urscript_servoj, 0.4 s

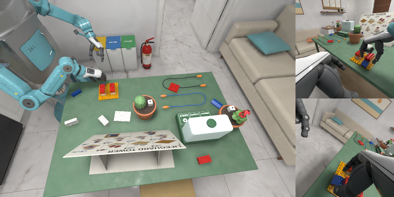R joints 42 20 -31 107 28 -86 29, 538 -114 63, 0 15 -99, 97 22 3, 29, tips 14 16 124, 15 77 125, 6 43 72. L joints 43 34 -42 118 48 -64 60, 476 42 97, -11 -61 -79, -98 17 0, 46, tips 15 -5 124, 15 -89 125, 6 -43 74. Torso joints 317. Base. Camera 905 -634 756, -5 52 -85, 99 12 1
servoj([0.7261, 0.3550, -0.5362, 1.8669, 0.4946, -1.4964, 0.5036]) # right
rq_move(178) # right
set_thumb([0.014, 0.016, 0.124]) # right
set_index([0.015, 0.077, 0.125]) # right
set_middle([0.006, 0.043, 0.072]) # right
servoj([0.7494, 0.5937, -0.7416, 2.0524, 0.8323, -1.1246, 1.0429]) # left
rq_move(132) # left
set_thumb([0.015, -0.005, 0.124]) # left
set_index([0.015, -0.089, 0.125]) # left
set_middle([0.006, -0.043, 0.074]) # left
set_torso([0.317])
set_base([0.000, 0.000, 0.0000])

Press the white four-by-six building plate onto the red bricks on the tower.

servoj([0.6806, 0.4249, -0.4823, 2.1067, 0.5479, -1.6587, 0.5716]) # right
set_middle([0.006, 0.043, 0.074]) # right
servoj([0.7498, 0.5935, -0.7413, 2.0485, 0.8349, -1.1219, 1.0388]) # left
rq_move(133) # left
set_middle([0.006, -0.044, 0.074]) # left
set_base([0.000, 0.000, -0.0001])
